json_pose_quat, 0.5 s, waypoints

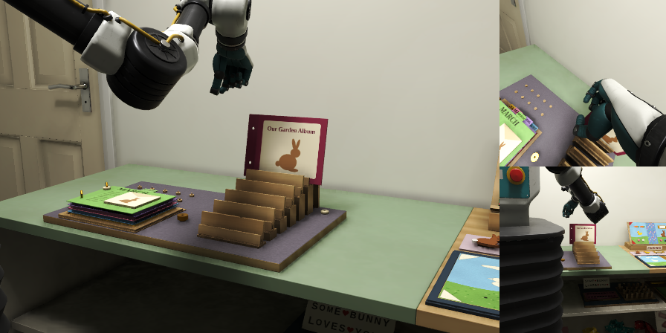R 523 -431 276, 1 26 -97, 100 -5 0, 16, tips 17 25 107, 17 69 108, 7 44 75, -10 40 66, -21 39 60. Base. Camera -675 -753 400, 95 20 -23, 20 -98 -1
{"arm": {"position": [0.523, -0.431, 0.276], "rotation": [0.090, -0.718, -0.684, -0.094], "gripper": 0.016, "thumb": [0.017, 0.025, 0.107], "index": [0.017, 0.069, 0.108], "middle": [0.007, 0.044, 0.075], "ring": [-0.010, 0.040, 0.066], "little": [-0.021, 0.039, 0.060]}, "base": [0.000, 0.000, 0.000]}

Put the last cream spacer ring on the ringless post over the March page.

{"arm": {"position": [0.523, -0.434, 0.275], "rotation": [0.091, -0.718, -0.683, -0.095], "middle": [0.007, 0.044, 0.074]}, "base": [-0.005, -0.057, -0.001]}
